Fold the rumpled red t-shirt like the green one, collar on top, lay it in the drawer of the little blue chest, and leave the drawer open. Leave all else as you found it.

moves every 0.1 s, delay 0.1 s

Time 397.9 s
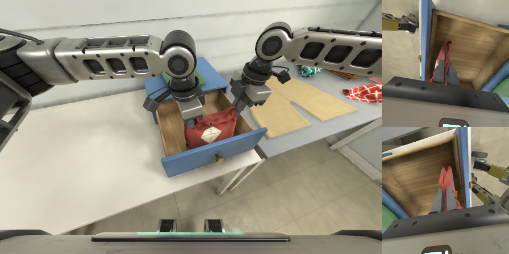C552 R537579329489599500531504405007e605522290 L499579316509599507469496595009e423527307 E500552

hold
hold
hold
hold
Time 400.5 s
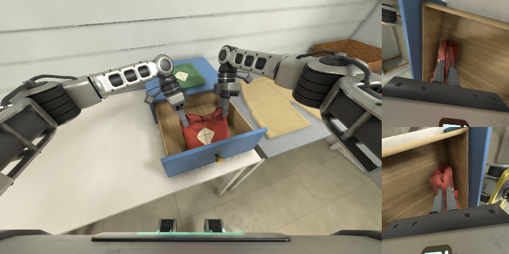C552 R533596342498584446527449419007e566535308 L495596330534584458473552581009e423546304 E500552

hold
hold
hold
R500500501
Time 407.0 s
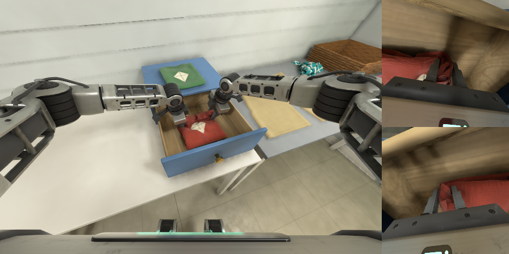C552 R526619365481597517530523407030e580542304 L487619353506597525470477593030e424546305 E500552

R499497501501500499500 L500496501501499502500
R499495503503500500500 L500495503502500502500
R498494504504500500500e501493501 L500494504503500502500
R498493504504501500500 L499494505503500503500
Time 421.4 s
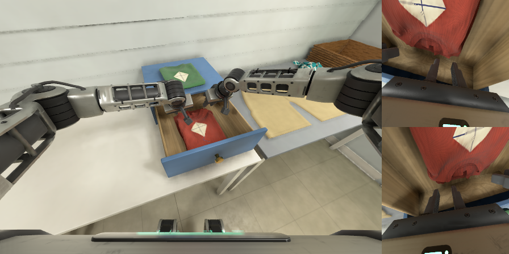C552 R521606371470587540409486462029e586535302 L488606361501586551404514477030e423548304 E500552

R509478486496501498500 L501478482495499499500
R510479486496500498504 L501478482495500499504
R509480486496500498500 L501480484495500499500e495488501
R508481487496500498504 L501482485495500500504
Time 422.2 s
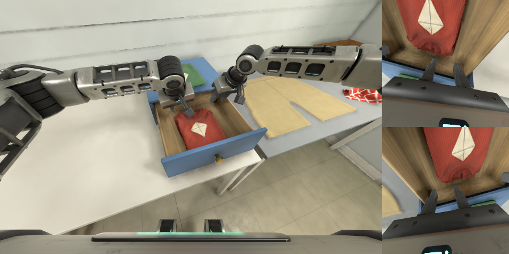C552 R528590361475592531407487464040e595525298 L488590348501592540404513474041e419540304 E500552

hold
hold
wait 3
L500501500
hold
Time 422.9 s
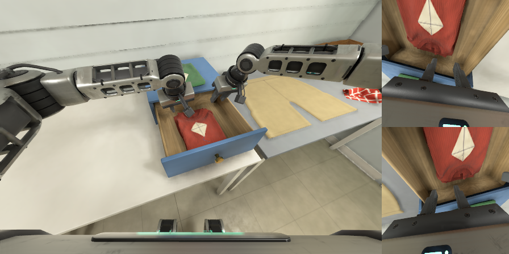C552 R528590361475592531407487464040e595525297 L488590348501592540404512474041e419540304 E500552

hold
hold
R502495498499501500506 L500495498499501500506
R504489495499502499512 L499489495498501500512
R505484493499502499500e503486497 L498483492498501500500
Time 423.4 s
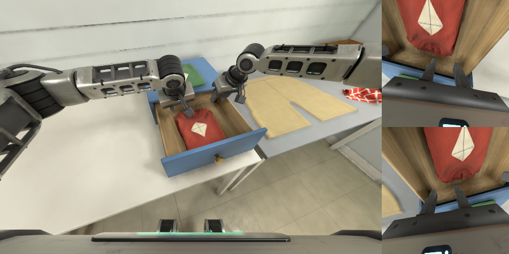C552 R528589360476592530407487465046e595524297 L488589347501592539404512474047e419539304 E500552

R506481491498502498506e504486496 L498480491498502500506
R506478490497503498500e504488496 L497478490497502500500
R507478489497503498506e505488495 L497478489496502501506
R507477489497503498500 L497477488496502501500
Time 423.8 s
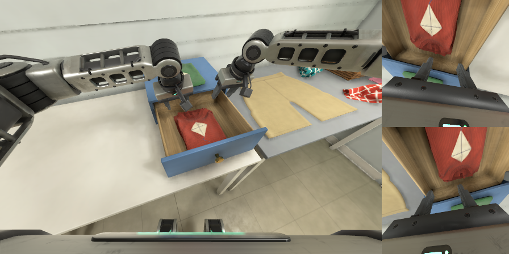C552 R531581356479593529406489469058e597519295 L487581343502593536404511476059e417535304 E500552

R507478489497503497506 L497478487497502501506
R507479488497503497500 L497479488497502501500
R508481487497503498505 L497482488496502501505
R509485484498504498500 L496485485497503501500
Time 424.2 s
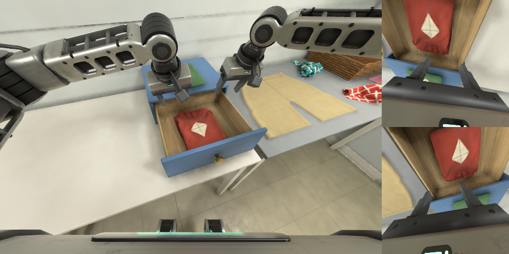C552 R534571351484595526404491473070e599514293 L486571338502595531403509479071e416531304 E500552

R511488481499504498505 L494488481498503501505e492491497
R512489477499505498500 L493489479499503501500
R513490475499505498505 L493489477499504501505
R514490473498505499500e515493483 L492490476498504502500
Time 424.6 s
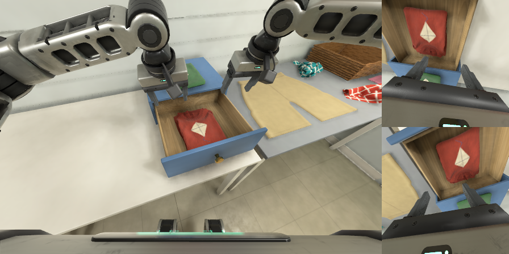C552 R539565343488596525402493480080e604511288 L484565330502596528402507483081e413527303 E500552

R515490472498505499505 L492490475498504502505e491487495
R515490471499504498500 L492490474498504502500
R515490470499504498505 L492490473498504501505e491487494
R515490471498505498500 L491490474498504501500e491485493
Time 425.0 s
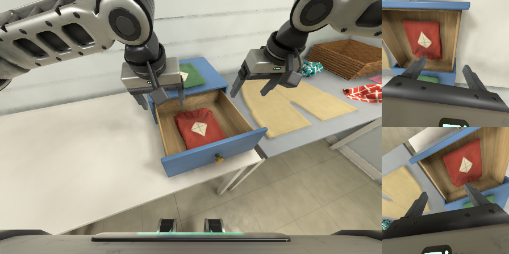C552 R545560331492597524401495487090e611508280 L480560319501597525401504489091e409522301 E500552

R515491471498505498505 L491492474498504502505e491484493
R514493472498504498500 L492493476498503502500
R513493474499504498505 L493492477498503501505
R512493477499504499500 L493493479499503501500e494489494
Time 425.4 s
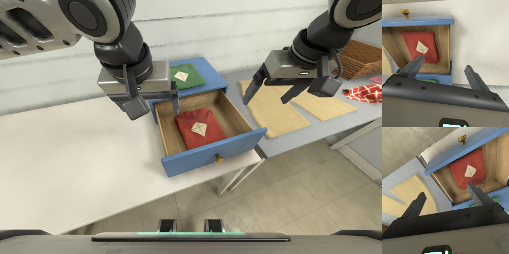C552 R551557318496597522400498494101e617508272 L476557308501597523400502495101e405517298 E500552

R511494479499503499505 L494494481499503501505e494482492
R509495482499503499500 L495495484499502501500
R507496486499502499500 L496496488499502501500
R504497493499501499500 L498498494
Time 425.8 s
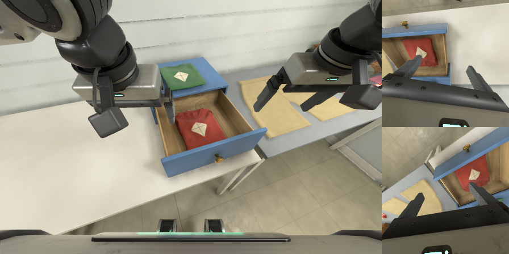C552 R556554309499598522400499499110e620509265 L474554300500598522400500499110e403512296 E500552

L499499498
hold
R500501500
hold
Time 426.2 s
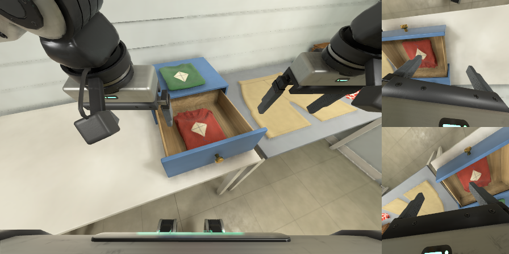C552 R557553307500598521400500500110e621509264 L473554298500598521400500500110e402511295 E500552

hold
hold
hold
hold
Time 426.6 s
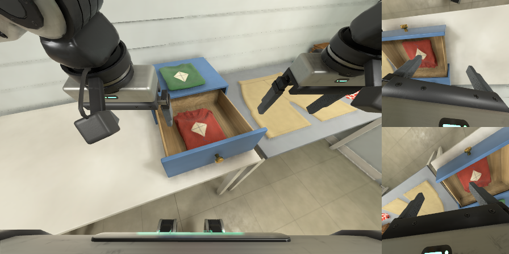C552 R557553307500598521400500500110e621509264 L473554298500598521400500500110e402511295 E500552

hold
hold
hold
hold
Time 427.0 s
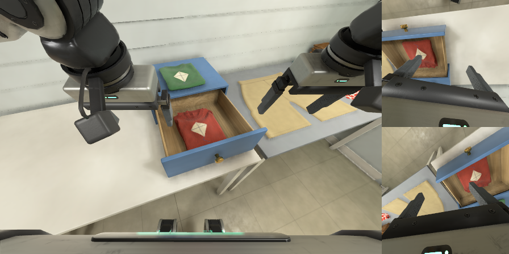C552 R557553307500598521400500500110e621509264 L473554298500598521400500500110e402511295 E500552

done
